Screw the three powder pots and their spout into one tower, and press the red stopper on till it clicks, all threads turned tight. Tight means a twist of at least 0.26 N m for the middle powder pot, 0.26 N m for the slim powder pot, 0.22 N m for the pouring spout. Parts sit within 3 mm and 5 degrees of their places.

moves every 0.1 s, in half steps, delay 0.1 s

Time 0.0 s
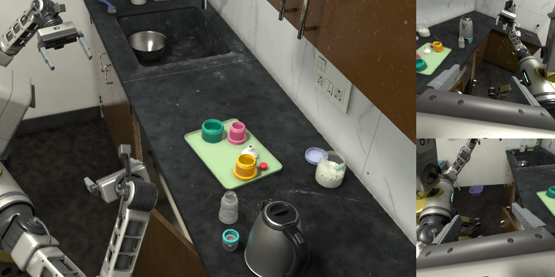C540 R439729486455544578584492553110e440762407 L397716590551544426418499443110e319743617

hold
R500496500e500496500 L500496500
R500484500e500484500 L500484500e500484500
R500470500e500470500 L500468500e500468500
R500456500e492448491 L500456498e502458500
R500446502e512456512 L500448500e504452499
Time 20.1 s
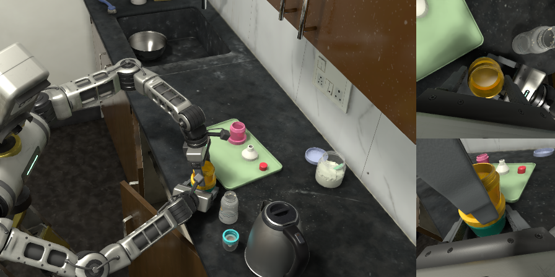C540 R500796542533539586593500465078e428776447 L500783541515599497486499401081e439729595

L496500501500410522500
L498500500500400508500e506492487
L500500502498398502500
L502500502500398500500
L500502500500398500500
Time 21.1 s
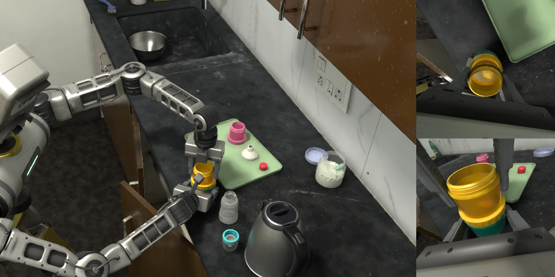C540 R500796542533539586593500465078e428776447 L499783541500600500598500478066e443727587

hold
L500500500500500500495
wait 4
L500502500500530500500
L500504500500562500500
L500504500500588500500
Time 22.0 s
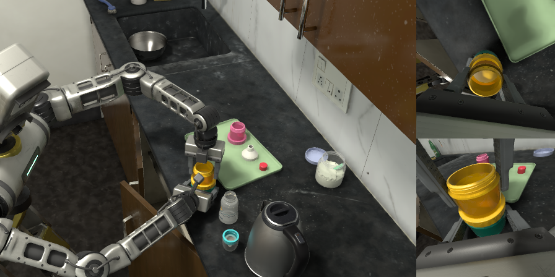C540 R500796542533539586593500464078e428776447 L499783541500600500596500471067e443727587

L500504500500606500500
L500504500500614500500
L500504500500616500500e496496503
L500504500500616500500
L500504500500616500500
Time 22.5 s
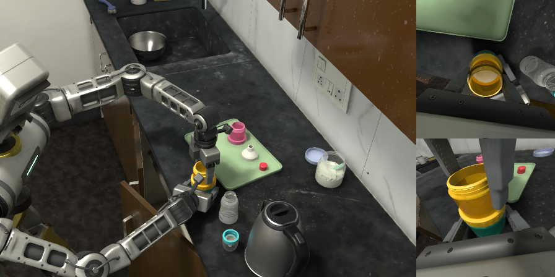C540 R500796542533539586593500464078e428776447 L499783541500600500532500405067e443727587

L500504500500616500500
L500504500500616500500
L500504500500616500500
L500504500500616500500
L500504500500616500500
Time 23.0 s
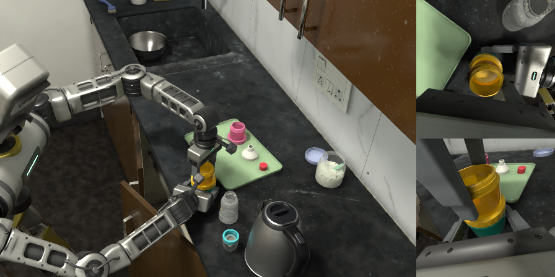C540 R500796542533539586593500464078e428776447 L499783541500600500431500427067e444729587

L500504500500616500500
L500504500500616500500
L500504500500618500500
L500504500500618500500
L500504500500614500500e500496500
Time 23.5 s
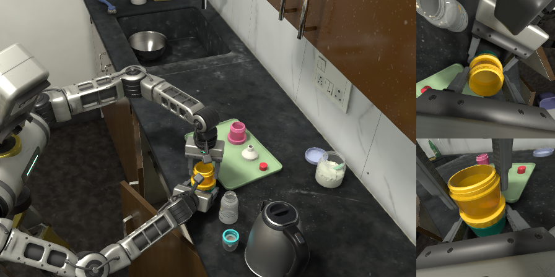C540 R500796542533539586593500464078e428776447 L499783541500600500404500527067e444730587

L500504500500604500500
L500504500500592500500
L500504500500570500500
L500504500500546500511
L500504500500522500500
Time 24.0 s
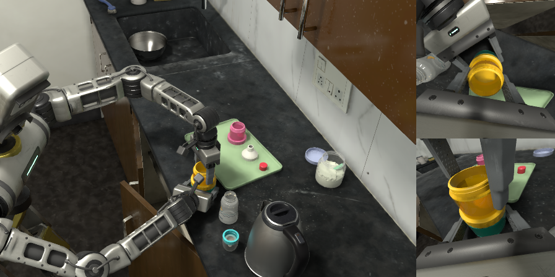C540 R500796542533539586593500464078e428776447 L499783541500600500460500592067e444730587

hold
hold
L500498500500496500500
L500498500500472500500
L500498500500442500500
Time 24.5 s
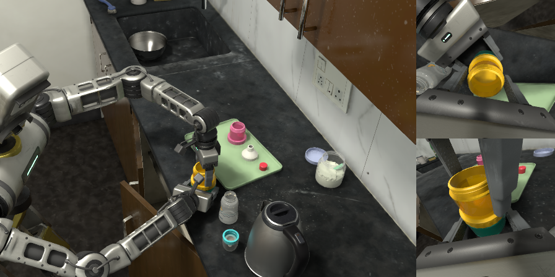C540 R500796542533539586594500465078e428776447 L499784541500600500468500595078e444730587

L500498500500412500500
L500500500500394500500
L500500500500386500500
L500500500500384500500
L500500500500384500500
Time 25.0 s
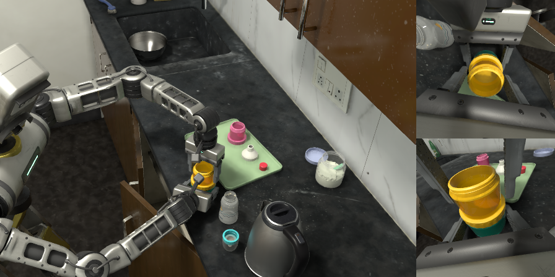C540 R500796542533539586594500465078e428776447 L499783541500600500410500543078e444730587

L500500500500384500500e496492503
L500500500500384500500
L500500500500384500500
L500500500500384500500
L500500500500384500500
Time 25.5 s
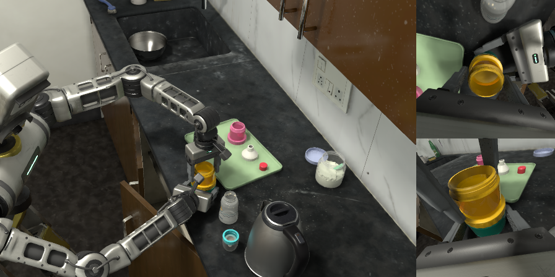C540 R500796542533539586593500464078e428776447 L499783541500600500420500440078e444729587

L498500500500384500500
L498500500500384500500
L500500500500384500500e498488500
L500500500500384500500
L500498500500384500500
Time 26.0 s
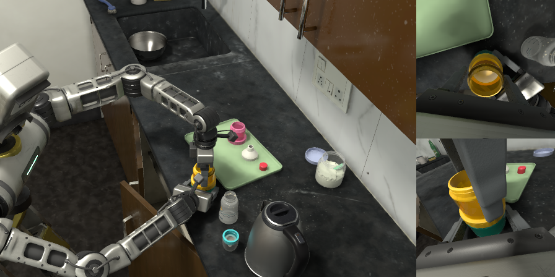C540 R500796542533539586593500465078e428776447 L499784541500600500515500401078e443728587

L500500500500386500500
L500500500500394500500
L500500500500408500500
L500500500500432500500
L500500500500456500484
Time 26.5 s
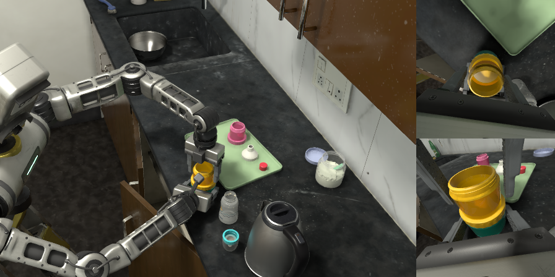C540 R500796542533539586593500465078e428776447 L499783541500600500591500458078e443727587

L500500500500478500500
hold
hold
L500500500500504500500
L500500500500528500500
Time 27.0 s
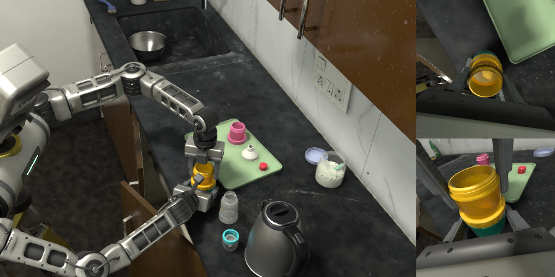C540 R500796542533539586594500465078e428776447 L499783541500600500598500478066e443727587

L500502500500558500500
L500502500500586500500
L500502500500602500500
L500502500500608500500
L500502500500610500500
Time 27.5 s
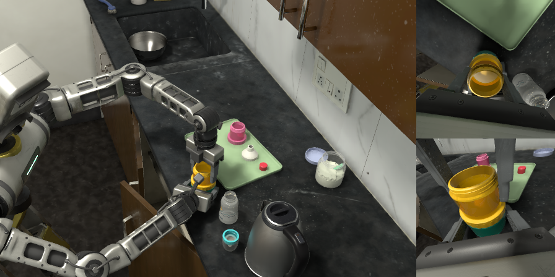C540 R500796542533539586593500464078e428776447 L499784541500600500569500428066e443728587

L500502500500612500500
L500502500500612500500e502498498
L500502500500612500500
L500502500500612500500
L500502500500612500500
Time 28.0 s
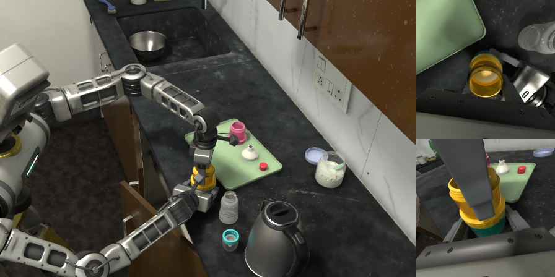C540 R500796542533539586593500464078e428776447 L499784541500600500473500404066e443728587

L500502500500610500500
L500502500500610500500
L500502500500612500500
L500502500500612500500
L500502500500612500500
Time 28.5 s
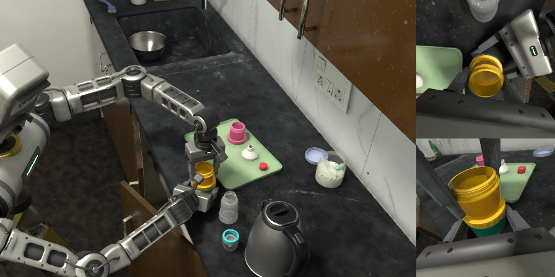C540 R500796542533539586593500464078e428776447 L499784541500600500403500474066e444730587

L500502500500612500500e496494503
L500502500500610500500
L500502500500600500500
L498502498500590500500
L498502500500574500500
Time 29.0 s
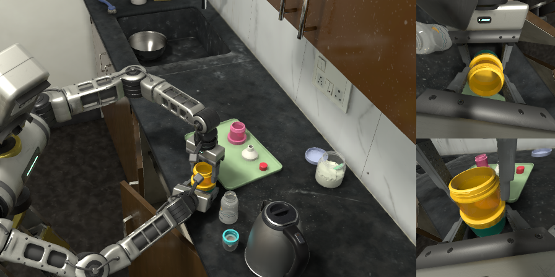C540 R500796542534539585593500463078e428776446 L499784541500600500424500565066e444730587

L498502500500560500500
L498502500500550502500
L498502500500540502505
L500500500500522500500
hold
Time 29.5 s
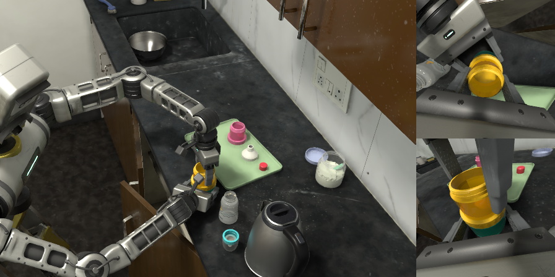C540 R500796542534539585593500463078e428776447 L499784541500600500465500594066e444730587

hold
hold
hold
L500500500500506500518
hold
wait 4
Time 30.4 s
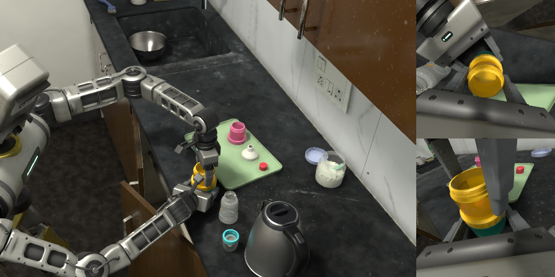C540 R500796542534539586593500463078e428776447 L499784541500600500468500595085e444730587

L500492500500500500500
L500478500500494500500
L500464502500474500500
L503456506500442498500
L510462522499414492500
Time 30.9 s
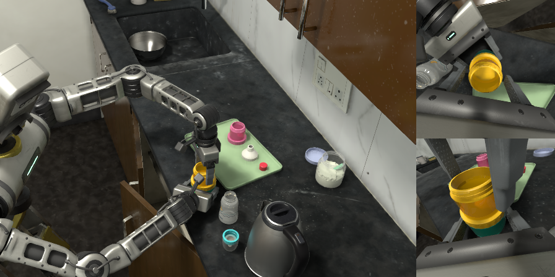C540 R500796542533539586594500465078e428776447 L499780541500600500461500592084e443729587

L521480547497400484500
L532494571495394474500
L541498588492392467500
L544500595485392464492e462504556
L545502597479394463500e457508555
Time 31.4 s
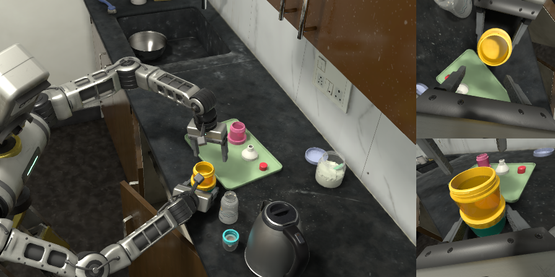C540 R500796542533539586594500465078e428776447 L506775555518598503405516526084e438727596

L545504597472396460500e459514550
L543510598466398460500e458518547
L543512598460402459500
L543514598453404458500
L544512595447408457500
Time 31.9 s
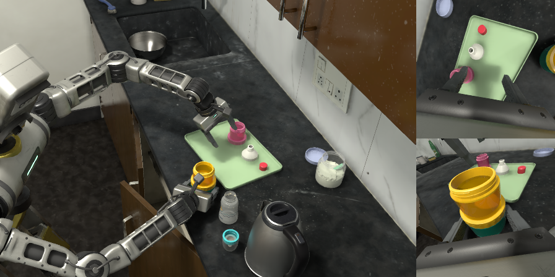C540 R500796542533539586593500464078e428776447 L517777582547588508437540433076e427731609

L542512594441412456500
L533510579446426461500
L522508555456444472500
L514504530470466483500
L506500511486486492500
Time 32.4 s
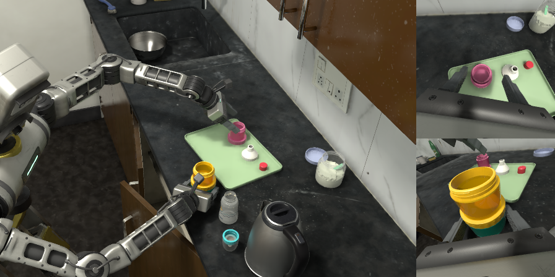C540 R500796542533539586593500465078e428776447 L527780604569572512511506401076e419737615

hold
hold
hold
L504514501
L509530502
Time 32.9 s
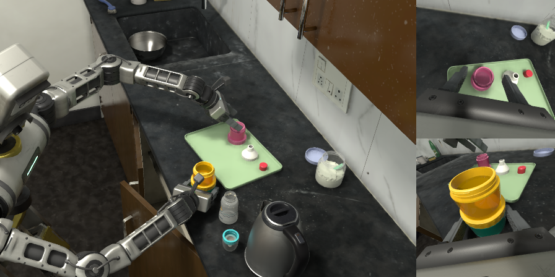C540 R500796542533539586594500465078e428776447 L528780606570570512518500402076e419738615

L513540502
L516540501
L513536502
L504532501
L500522500500498500500
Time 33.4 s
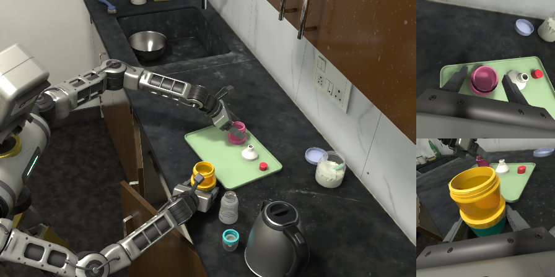C540 R500796542533539586593500465078e428776447 L531790606570570512518500402076e422741613

L500514500
L500506500
hold
hold
L500500500500500500471
hold
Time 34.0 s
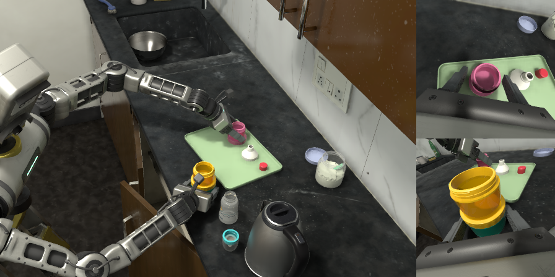C540 R500796542533539586593500465078e428776447 L531793606570570513518500402076e423742612

hold
hold
hold
hold
L495490487500504500500
L489476472502506502500
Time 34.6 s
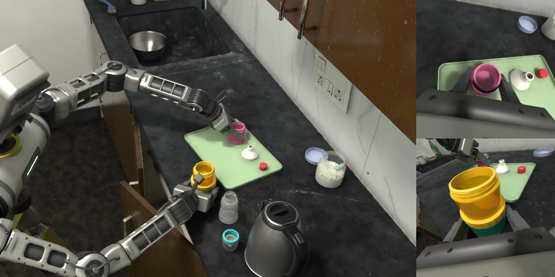C540 R500796542533539586593500465078e428776447 L531793606570570513518500402054e423742612

L477452451502510502500e484474513
L467432431500514502500
L461420414498516502500
L458414404498518502500
L455414401498518502500
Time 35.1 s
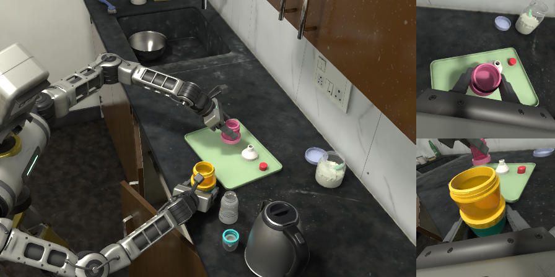C540 R500796542533539586593500465078e428776447 L523777589570571505506501400054e419737615

L455416403498518500500
L457432400498518500500
L457452400498518500500
L457476402500518500500e514486489
L457496402500518500500e518490486
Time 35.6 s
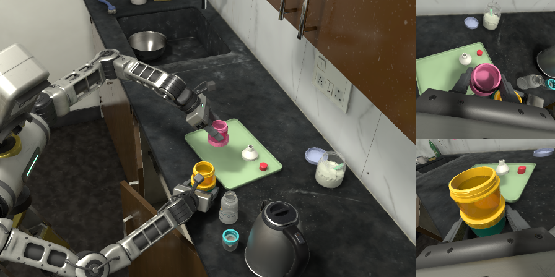C540 R500796542533539586594500465078e428776447 L511759562570571493490500401054e420732615

L460506408500518498500e518496486
L464510419500516498500
L473506442500512498500
L483504464500508500500
L493502483500504500500
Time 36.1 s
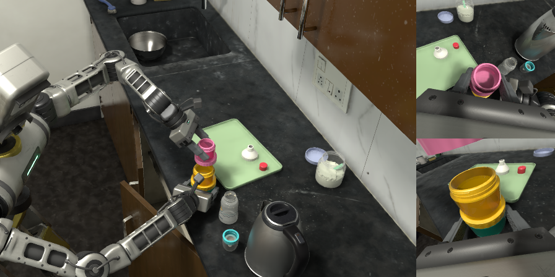C540 R500796542533539586593500465078e428776447 L502760542569570483476500403054e425731611

hold
hold
hold
L498510502
L498520502
L498524502
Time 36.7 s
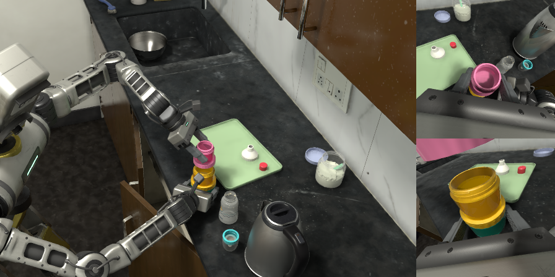C540 R500796542533539586593500465078e428776447 L502761540569570483475500403054e425731611

L500524502
L500524500
L500522500
L500516500
L500510500
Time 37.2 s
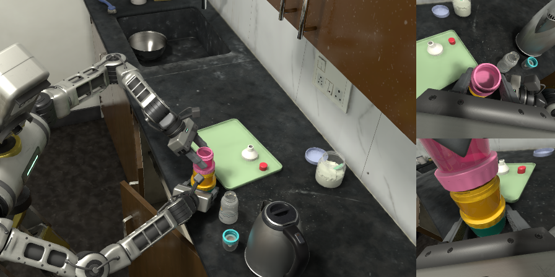C540 R500796542533539586593500465078e428776447 L502768541569570483475500403054e425734611

hold
hold
L500500502500500500514
hold
hold
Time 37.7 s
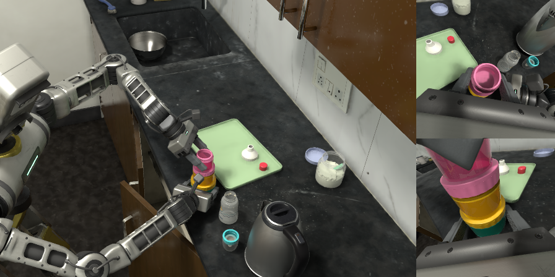C540 R500796542533539586594500465078e428776447 L502769541569570482475500403068e425734611

hold
hold
L500502500503498507500
L498502500505494515500
L498502500504474530500
L496504503504452542500e554470443
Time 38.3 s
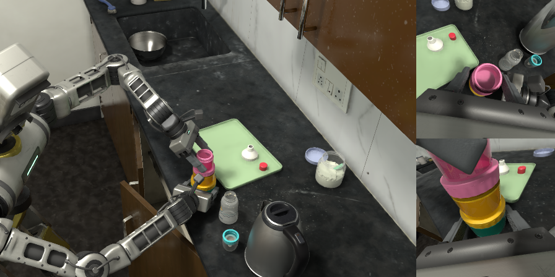C540 R500796542533539586594500465078e428776447 L501769541564576487479500402068e427734610

L494504503501434551500
L493502505494422554500
L492500501486418556500
L492498500479416551500
L494500499477416539500
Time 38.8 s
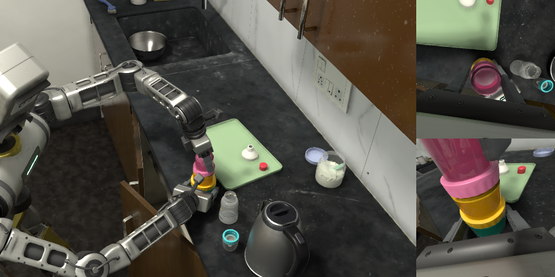C540 R500796542533539586593500465078e428776447 L500770541520598509545499411068e441728592

L496500499478416526500
L498500500486416513500
L500500500494420503500
L500500500498438500500
L500500500500460500481
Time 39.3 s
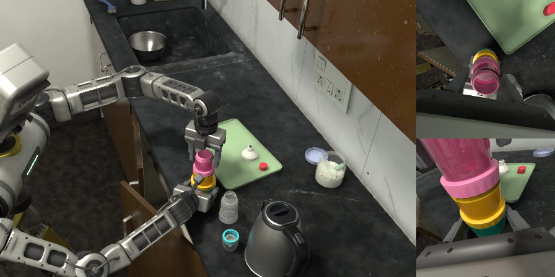C540 R500796542533539586593500464078e428776447 L499770541500600500594500466068e444729586

L500500502500480500500
hold
hold
hold
hold
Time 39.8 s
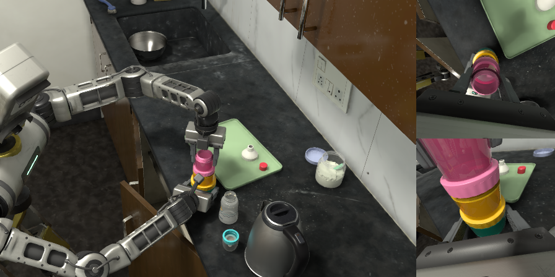C540 R500796542533539586593500464078e428776447 L499770541500600500598500479054e444729586

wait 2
L500502500502528500500
L500502500500560500500
L500504500500588500500
L500504500500606500500
L500504500500614500500
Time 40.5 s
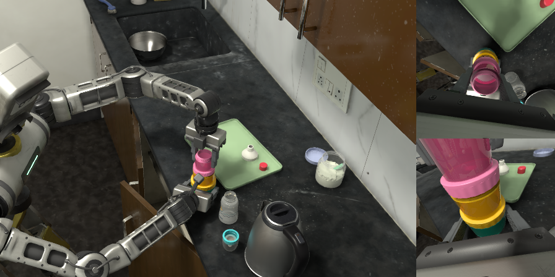C540 R500796542533539586593500464078e428776447 L499770541500600500582500443054e444729586

L498504500500616500500
L498504500500616500500
L498504500500616500500
L498504500500616500500
L498504502500616500500e497496505
